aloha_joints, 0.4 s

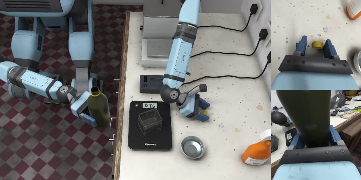R joints 42 -15 -68 63 -55 -9 -92, 588 348 811, 54 84 6, 84 -54 0, 70. L joints 85 74 -122 89 26 -77 -55, 523 762 741, 15 86 -49, 98 -17 0, 52. Torso joints 170. Camera 1095 494 1670, -59 -1 -81, -3 100 0
[1.485, 1.291, -2.121, 1.557, 0.462, -1.350, -0.963, 0.55, 0.738, -0.258, -1.187, 1.106, -0.957, -0.160, -1.611, 0.74, 0.170]

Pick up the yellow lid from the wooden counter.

[1.484, 1.286, -2.117, 1.548, 0.468, -1.334, -0.973, 0.52, 0.737, -0.258, -1.186, 1.106, -0.958, -0.160, -1.611, 0.68, 0.170]
